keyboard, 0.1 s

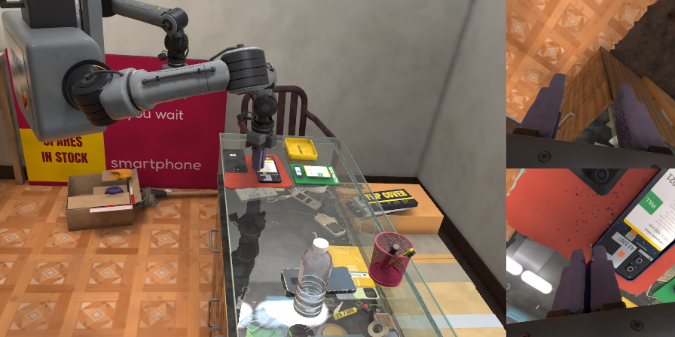R 81 702 1242, 0 100 0, 55 0 83, 9. L -235 662 1649, 0 100 0, 83 0 56, 50. Base. Camera 1723, 5 50 87, 100 -9 0

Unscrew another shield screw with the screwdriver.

R> d2 f1 x9
